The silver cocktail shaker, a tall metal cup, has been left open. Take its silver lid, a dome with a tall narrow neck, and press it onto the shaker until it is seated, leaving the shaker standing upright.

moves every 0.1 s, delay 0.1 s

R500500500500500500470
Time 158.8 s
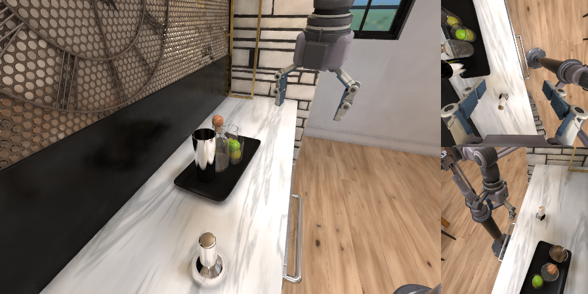C534 R546541345507599511581501441106

R497502499501498500500
R493505498503494501500
R490509497504490502500
R487511496506488503500
R485513495507486503500
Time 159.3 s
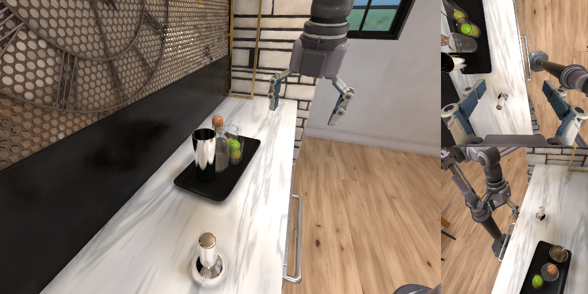C534 R542544344503599517587506450104

R484514494507484503500
R483514493507484503500
R483514493507484503500
R483514492507484503500
R483514491508485502500
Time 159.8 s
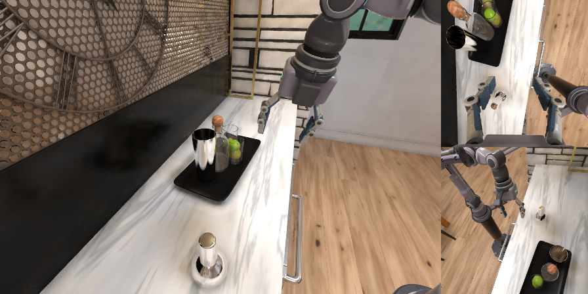C534 R533552340491595529597515479076

R484514490508485502500
R484514489507484503500
R484514489507484503500
R485514488508485503500
R486514488508485503500
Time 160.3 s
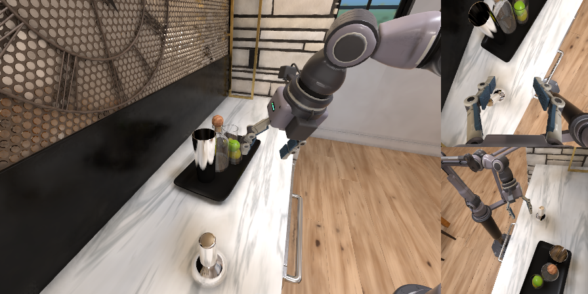C534 R524560335477589538597520511076

R486515487507484503500
R486515485507484503500
R486515485508485503500
R487515484508485503500
R488515483508485503500
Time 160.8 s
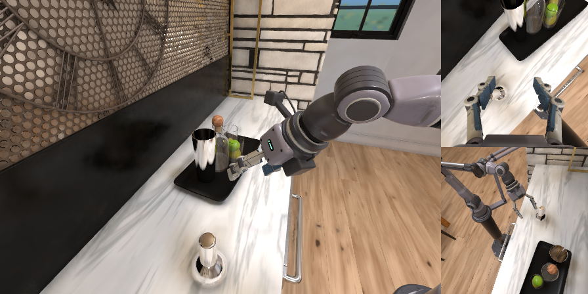C534 R516568327460582542588521542076

R489516483509485503500
R489516482509485503500
R490516481508485503500
R491517481508485503500
R491518481509485503500
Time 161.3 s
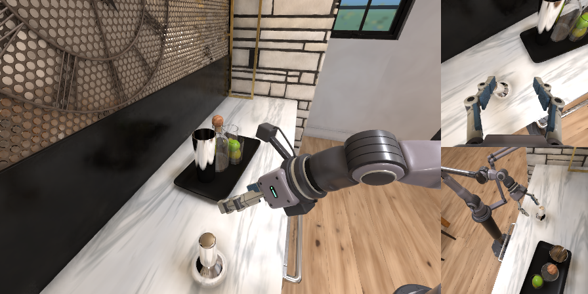C534 R510577317444572541571516568076

R492518480509485503500
R494518479508485504500
R495519480508486504500
R495521481509487503500
R495523482508488503500
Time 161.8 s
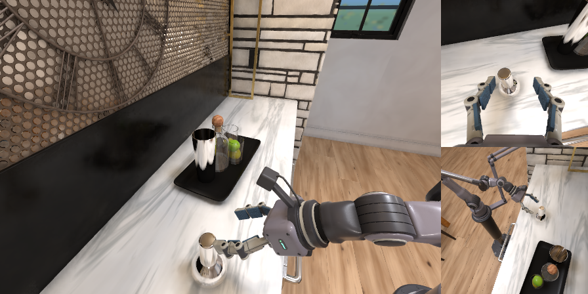C534 R507588306429561535549506587076

R496522488506490503500
R497520494504494502500
R497514498502497500500
R498507499
hold
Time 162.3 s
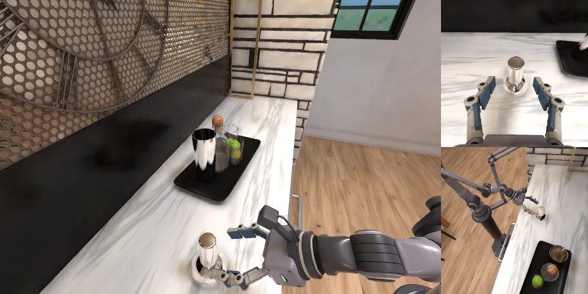C534 R504597302422555531537499593076

R500501500499500500500
hold
hold
R498500501
R492505504
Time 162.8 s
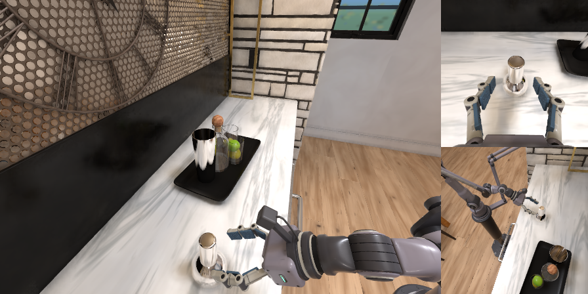C534 R504598302423555530537500593076

R484509508
R480512510
R480514510
R483512507
R488508505
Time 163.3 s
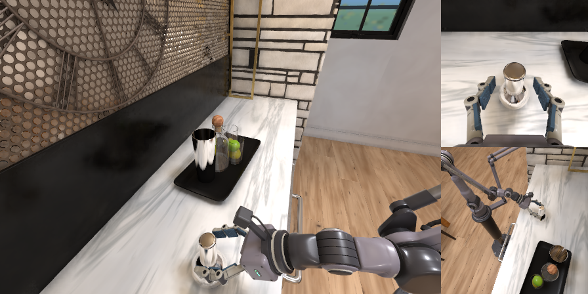C534 R495604306422555530537500593076

R494504503
R498502501
hold
hold
hold
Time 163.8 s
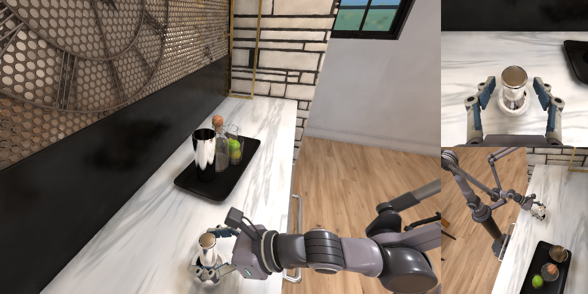C534 R493605307423555530537500593076

R500500500500500500460
R500500500500500500460
R500500500500500500460
R500499500500500500460
R500500500500500500461
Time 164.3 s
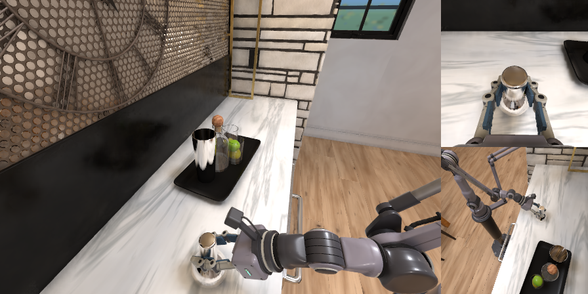C534 R493605307423555530537500593036

hold
R500494500
R500485500
R500474503500501500500
R499463507500502500500
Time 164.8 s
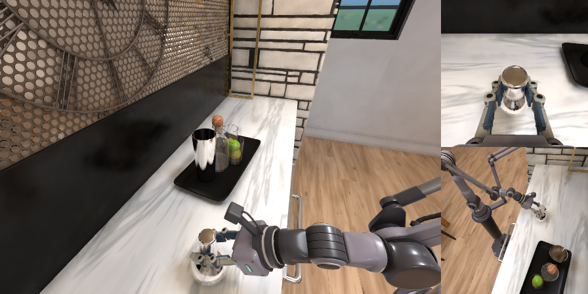C534 R493601307423556531537500593036

R498457513500504501500
R497455520501505501500
R496455527501506501500
R495459532500506501500
R494463537500506501500
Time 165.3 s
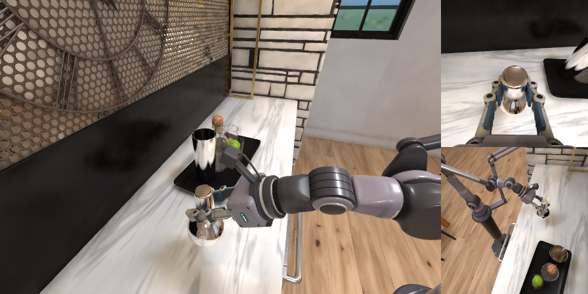C534 R491577318426556537545500590036

R494467541501506500500
R494471543501506500500
R493474545501506501500
R493478544500506501500
R494481541500506500500
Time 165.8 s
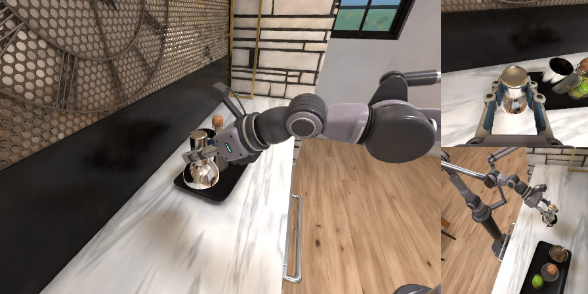C534 R488561341430556545554500584036

R495485534501504500500
R496489527
R498493517500501501500
R499497507
hold
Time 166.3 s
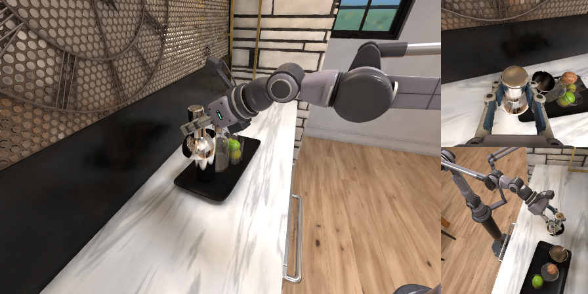C534 R486554355432555548558501581036

R500500500
hold
hold
R496500508502502499500
R493501517503504497500
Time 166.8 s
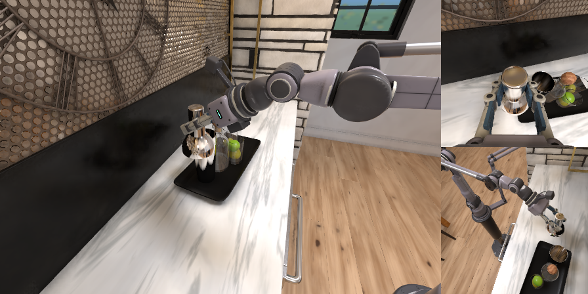C534 R486554356432555549559500581036

R490502525504506496500
R490503531505508496500
R492504534505509496500
R496505535505508496500
R502505530505507496500
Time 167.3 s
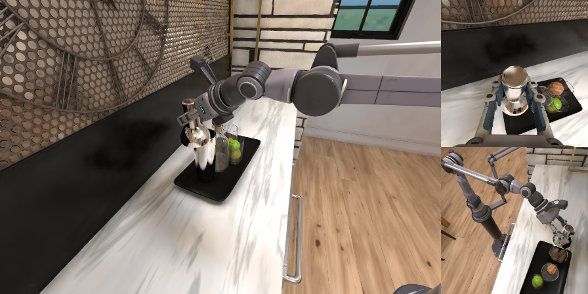C534 R481556372444555561568489572036

R507505522504506497500
R509505514
R508504509
R507501507
R507499507
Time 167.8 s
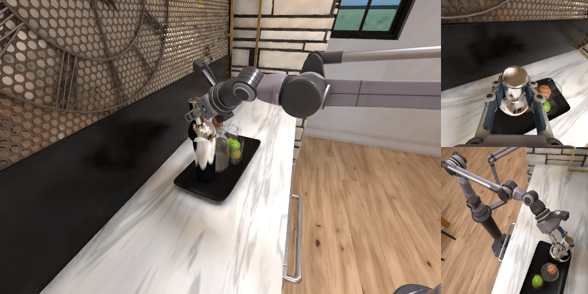C534 R484558381450554567572484567036

R506500505499500501500
R504502503497500503500
R502503502497500504500
R502502502498500503500
hold
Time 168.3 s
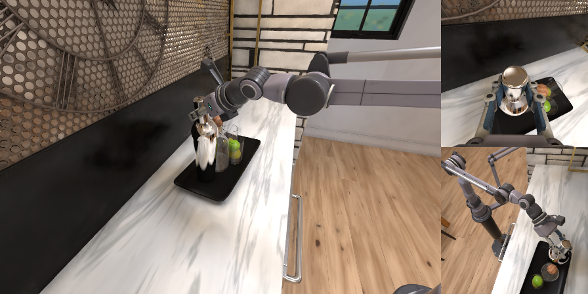C534 R487559383447554565573489568036

hold
hold
R500501500499500501500
R501503500496500503500
R502504501495500504500
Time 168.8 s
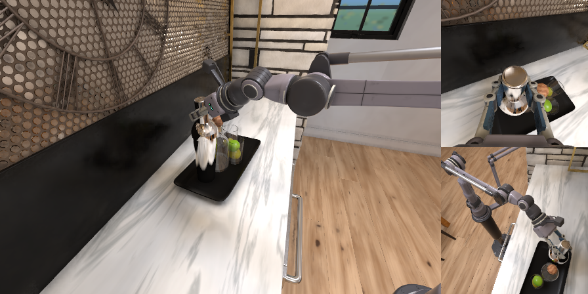C534 R487560383446555564573492568036

R501504502495500504500
R501504501497500504500
R500505500499500502500
R500506500
R500508500
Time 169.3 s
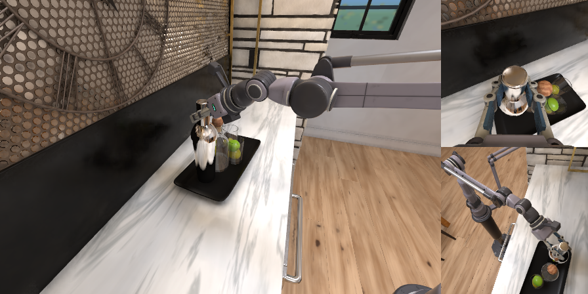C534 R487562384443555561573501568036

R500510501
R500512501
R500514501
R500516501
R500500501499500499500
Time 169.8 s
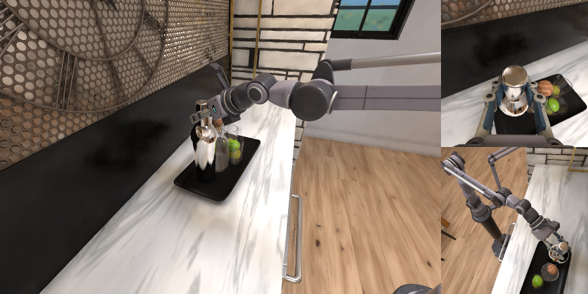C534 R487562384442554562573501568036

hold
hold
hold
hold
hold
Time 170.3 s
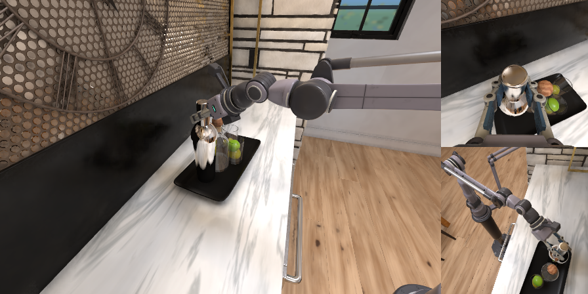C534 R487562384443555561573501568036

R500500500500500499500
R501503500
R500505500
R500500500
hold
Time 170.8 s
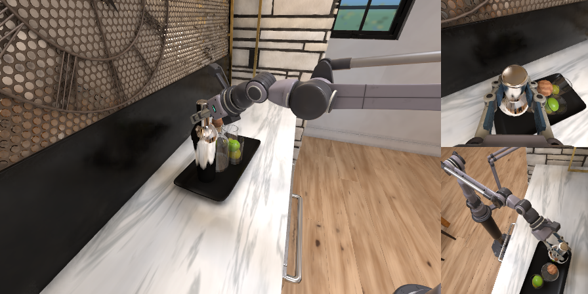C534 R487562384443555561573500568036

hold
hold
hold
hold
R500500500499500500540
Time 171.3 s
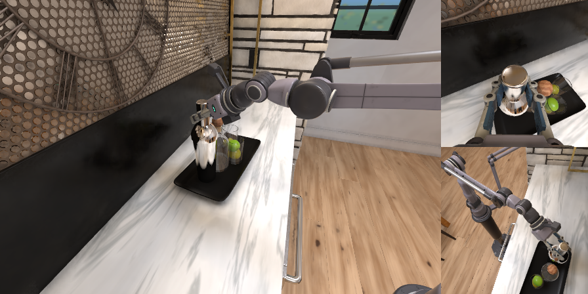C534 R487562384443555561573500568036

hold
hold
hold
hold
hold
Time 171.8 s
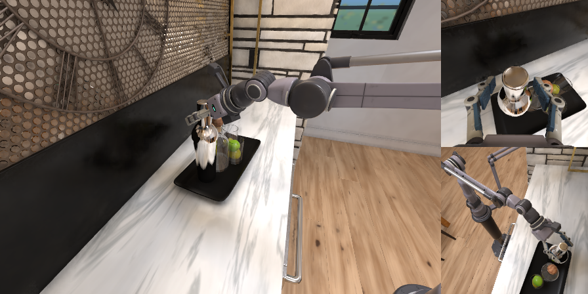C534 R487562384443556561573501568076

R502499498
R508492492
R515483484
R521474477
R525469473
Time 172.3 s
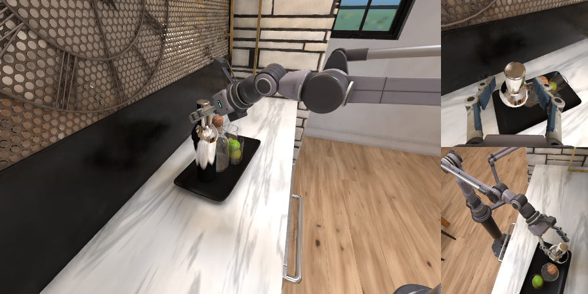C534 R492557379443556561573501568076

R522471476
R517477482
R509487491
hold
R500500500
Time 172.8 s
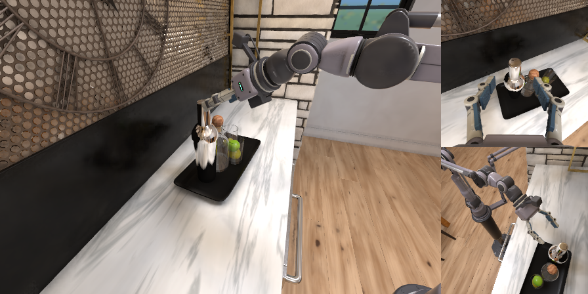C534 R501545369443556560573501568076

hold
hold
hold
hold
hold
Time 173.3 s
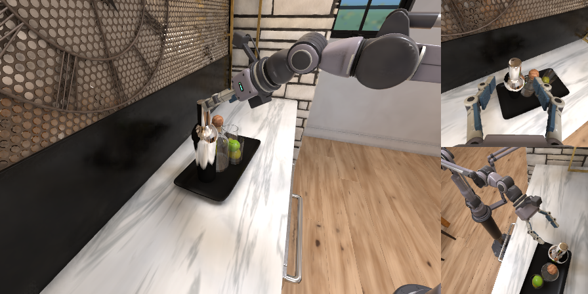C534 R501545369443556561573501568076

hold
hold
hold
hold
hold
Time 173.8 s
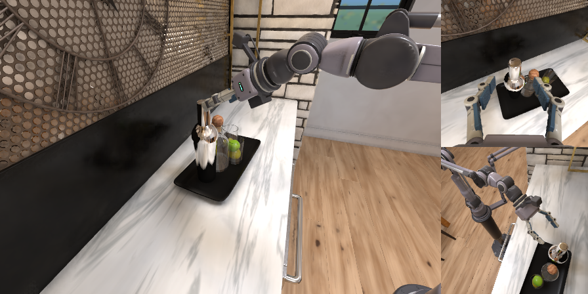C534 R501545369443556561573501568076

hold
hold
hold
hold
hold
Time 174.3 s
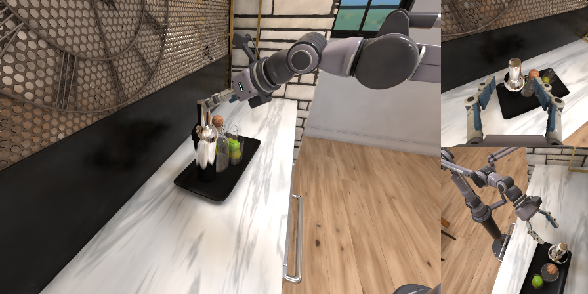C534 R501545369443556561573501568076

done
